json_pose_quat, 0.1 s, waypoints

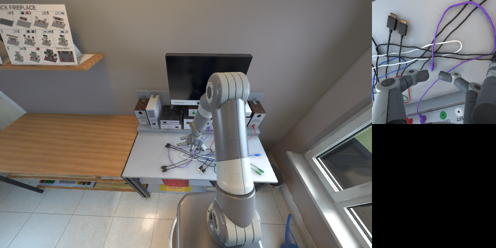R 525 66 91, 8 0 -100, 45 89 3, 20, tips 0 -23 158, 30 125 157, 0 20 160, -30 125 157. Base. Camera 19 154 921, 68 -3 -74, -4 -100 0
{"arm": {"position": [0.525, 0.066, 0.091], "rotation": [0.037, 0.233, 0.972, 0.008], "gripper": 0.020, "thumb": [0.000, -0.023, 0.158], "index": [0.030, 0.125, 0.157], "middle": [0.000, 0.020, 0.160], "ring": [-0.030, 0.125, 0.157]}, "base": [0.000, 0.000, 0.000]}

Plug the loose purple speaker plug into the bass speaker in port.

{"arm": {"position": [0.525, 0.066, 0.083], "rotation": [0.037, 0.229, 0.973, 0.008], "gripper": 0.019, "thumb": [0.000, -0.022, 0.158]}, "base": [0.001, 0.000, 0.000]}
